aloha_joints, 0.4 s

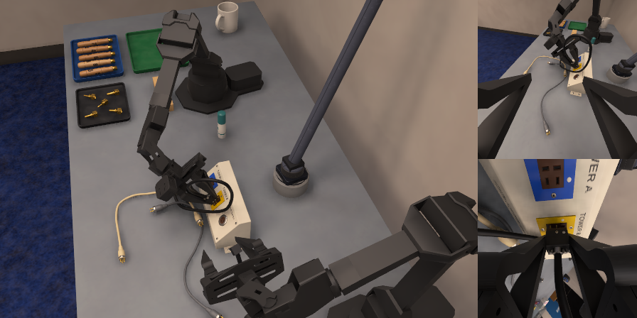R joints 51 33 85 56 70 -43, 249 11 79, -56 55 -62, -68 12 72, 25. L joints 5 -17 126 69 75 74, 320 264 248, 4 -91 -42, -100 -4 -1, 66. Camera 511 722 1034, -30 -62 -73, -91 42 1
[0.085, -0.296, 2.205, 1.196, 1.317, 1.297, 1.00, 0.884, 0.579, 1.481, 0.984, 1.215, -0.754, 0.38]

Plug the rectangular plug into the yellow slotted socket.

[0.085, -0.296, 2.205, 1.196, 1.317, 1.297, 1.00, 0.887, 0.576, 1.491, 0.988, 1.204, -0.763, 0.22]
